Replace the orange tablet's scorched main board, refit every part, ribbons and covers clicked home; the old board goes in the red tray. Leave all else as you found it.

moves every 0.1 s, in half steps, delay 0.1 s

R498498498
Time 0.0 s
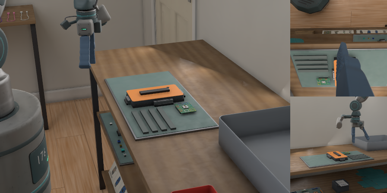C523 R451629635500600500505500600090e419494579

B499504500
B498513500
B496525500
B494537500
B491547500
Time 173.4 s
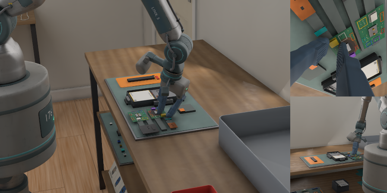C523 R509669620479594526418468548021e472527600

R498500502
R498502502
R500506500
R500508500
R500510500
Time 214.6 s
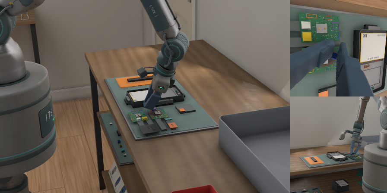C523 R497666627464589529505471596011e471525603

R486500498490564481500
R488500499490558483500
R490500501490552485500
R490500499489546489500
R490500499491538491500
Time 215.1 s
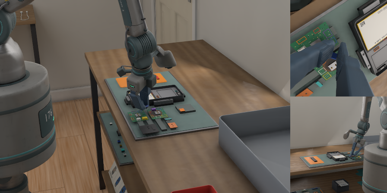C523 R493666627502595532556472578011e463514603

R492498499491532493500
R494498499493530493500
R494500499493530493500
R492502499493530495500
R492502499493530495500
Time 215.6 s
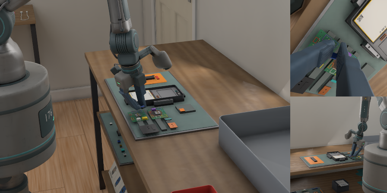C523 R492666626517596521576473559011e459512609

R494506499492522497500
R496510500496512498500
R498508498
hold
hold
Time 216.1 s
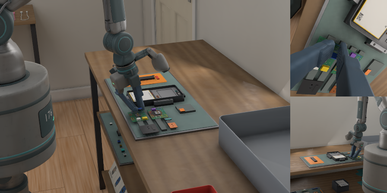C523 R491669626523596514584474547011e460513614

hold
R502502502500502500500
R504506502500504500500
R504506500
hold
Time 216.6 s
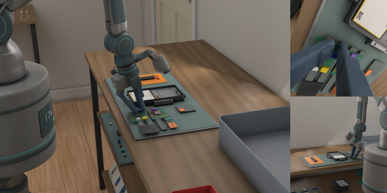C523 R491670627523596513585474546011e460514614

hold
R496498500500500500503
hold
R498498500
R500496498
R498494498
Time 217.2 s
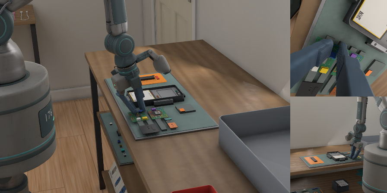C523 R492670627523597513585474545014e461514615

R498490500
R498486500
R498482500
R498482498
hold
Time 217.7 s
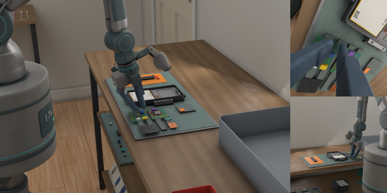C523 R492667627523597513585474545014e459512614

R498496500
R498498500
hold
hold
R498496500502498500500
R498496500504494502500
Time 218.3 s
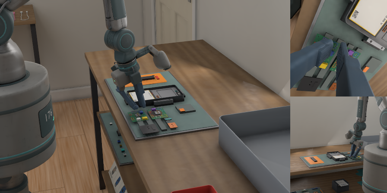C523 R492666627523597513585474545014e458511614

R498496498507490505500
R498498498509486505500
R496498498509484507500
R494496497509482509500
R494496497511480511500
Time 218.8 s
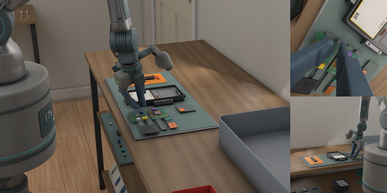C523 R492666627517596521581475552014e459511609

R494498497513478512500
R493498495513478512500
R492496497512478514500
R494494497516468520500
R495494495519454527500
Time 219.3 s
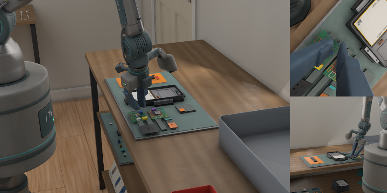C523 R491665626498594535571477567014e462514602

R493494491521446529500
R491496491519444529500
R489496491514444530500
R491496493512444532500
R491496493510444532500
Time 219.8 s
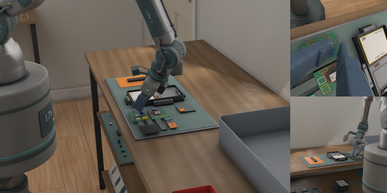C523 R490664624459583538540480589014e472527599

R491496493508444531500
R491494495504446531500
R493494495502448531500
R493496495501456526500
R492498497499464522500
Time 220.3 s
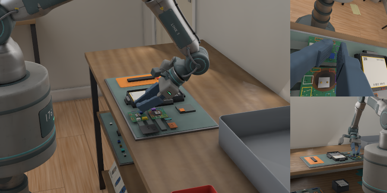C523 R488663622421561507493480598014e481546608

R494500497498476514500
R496504498499486508500
R496504498500494504500
hold
hold
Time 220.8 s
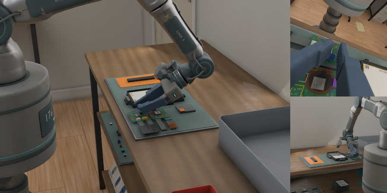C523 R488664621416553493479480596014e483556615

hold
R498504500500504500500
R498512500
R496512498500504500500
R498506498
hold
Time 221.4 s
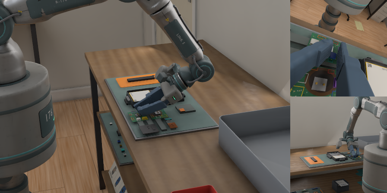C523 R487667621415553495482480596014e483558614

hold
hold
hold
R496498498500500498496
hold
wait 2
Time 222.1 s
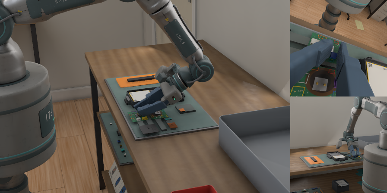C523 R487667621416554496482480596013e483558614

hold
hold
hold
R498494500
R498492500
R498490498
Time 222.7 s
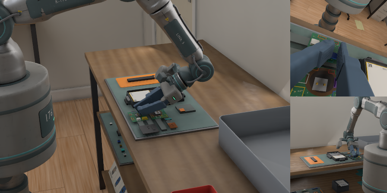C523 R487667621416554496482480596010e483558614

R498490498
R500486500500504498500
R502484502501510494500
R507488505502522486500
R515494508501536476500
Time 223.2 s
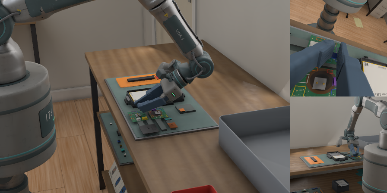C523 R488664622418557500487480597010e483554613

R519498510498546469500
R521500513496552465500
R522500515493554463500
R524498515488556464500
R524500515484556466500
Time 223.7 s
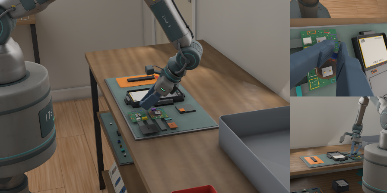C523 R494664626445578529526483595010e477537604

R524500515482554468500
R524500517480554469500
R524500515478554469500
R522500515473552472500
R522500515471550476500
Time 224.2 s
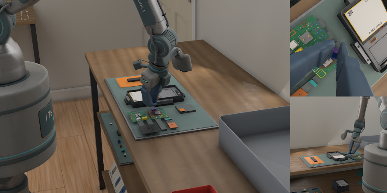C523 R501665630487594530566486573010e467520605

R519500512474544481500
R515500510479534487500
R513500508481530490500
R513498508481528490500
R511498507483528492500
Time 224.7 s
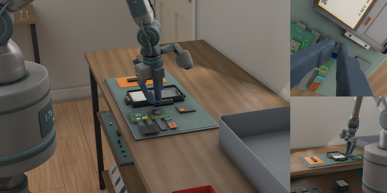C523 R506666633508599509587488548010e461515616

R511498507483526494500
R509500505483526494500
R509502505483528494500
R511506505480528496500
R510512503484520496500
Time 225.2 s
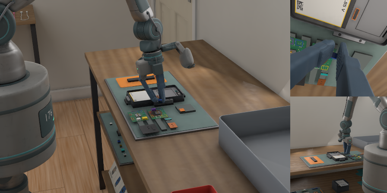C523 R509666635514599491596489527010e460517625

R504514500
R499510496
hold
hold
hold
R498504500
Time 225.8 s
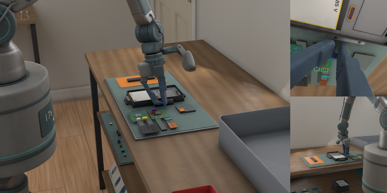C523 R510669636514598485597489522010e461521629

R498510500
R496510498
R496506500
hold
hold
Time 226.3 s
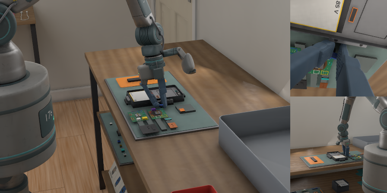C523 R510672636514598485597489522010e462523630

R498498500500500500503
hold
hold
R498498500
hold
hold
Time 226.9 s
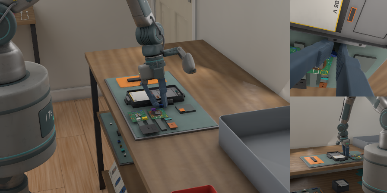C523 R510671636514598484597489522013e462523630

R498496498500502500505
R498494498
R498490498
R496488498
R496484498
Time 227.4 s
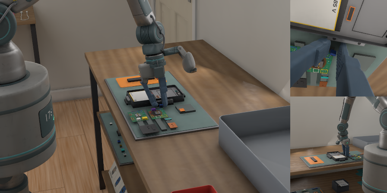C523 R511671636514598484597490521018e462522629

R498480498500498500500
R498476498500490498500
R498474498502478498500
R496480498504454499500
R495490495504436499500
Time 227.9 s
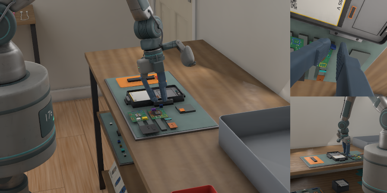C523 R510665636516598487594489533018e459518628

R495498493504440500500
R497498494504452500500
R497498496504458500500
R495498495504458500500
R495498495504460500500
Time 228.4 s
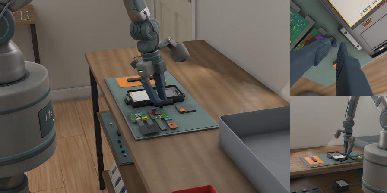C523 R510665635520598500566487574018e459515622

R497498496504464500500
R496498498504464500500
R496498498502464502500
R496498498502466502500
R496498498504460502500
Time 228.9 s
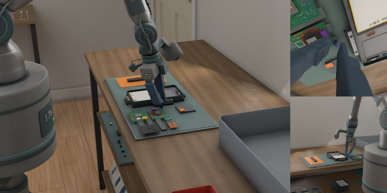C523 R509665634517598509538485591018e460515618

R497498496504448502500
R497498494504440502500
R495498495505430505496
R495496493505418505500
R495498493503410506500
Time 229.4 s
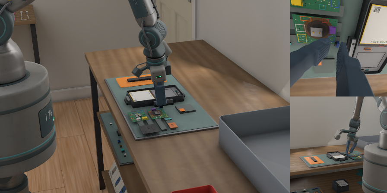C523 R508665633506598519485482597018e463516613

R493498491501408506500
R493498493501410508500
R493498493499410508500
R495500493497410508500
R495498493497414506500
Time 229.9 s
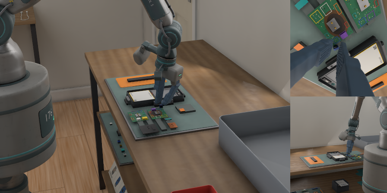C523 R507665631483597515417478551014e467521612

R495498493497426506500
R495498493496440503500
R497504496496456501500
R496508498498476502500
R498508498500490502500
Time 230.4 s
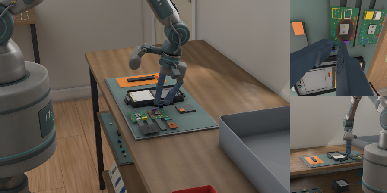C523 R507666630475597499403475498014e469526617

hold
R498498500
hold
hold
R496506498500502498500
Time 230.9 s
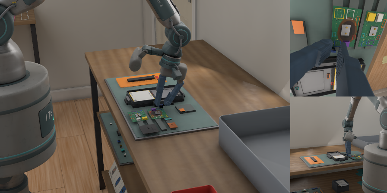C523 R507667630474597499404474496014e470527618

R496516500500504498500
R496514500
R498506500
R498500498
hold
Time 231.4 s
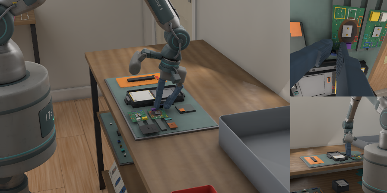C523 R506670630474597499403474498014e470529618

hold
hold
R498498500500500502500
R500498500
R500498498500500502500
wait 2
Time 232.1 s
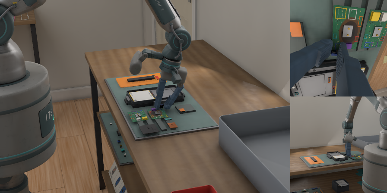C523 R507670630473596499404473498014e471529618

R498498500500500500496
hold
hold
R498498498500500500497
hold
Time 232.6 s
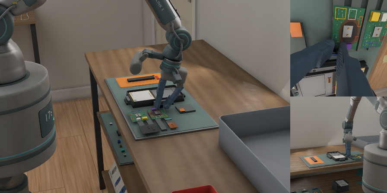C523 R507670630473596499404473498011e471530618

hold
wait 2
R498496498
R498494498
R498490500
R496488500
